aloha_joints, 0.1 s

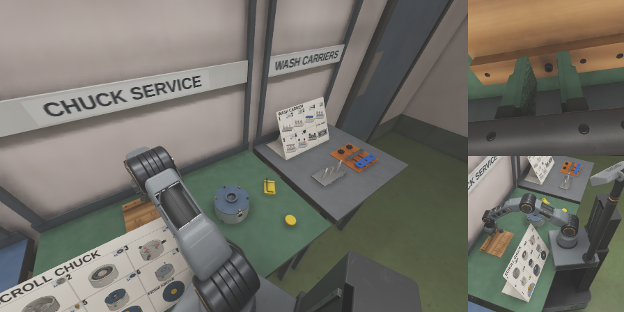R joints 17 56 73 -1 52 11, 597 -165 66, -1 0 -100, 47 88 -1, 24. Torso joints 578. Base. Head -59 41. Camera -17 94 765, 39 -65 -65, -86 -51 0
[0.296, 0.978, 1.273, -0.009, 0.899, 0.199, 0.25, 0.578, 0.000, 0.000, 0.000, -1.035, 0.713]

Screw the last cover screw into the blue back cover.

[0.302, 1.026, 1.207, -0.009, 0.917, 0.193, 0.25, 0.578, 0.000, 0.000, 0.000, -1.034, 0.713]
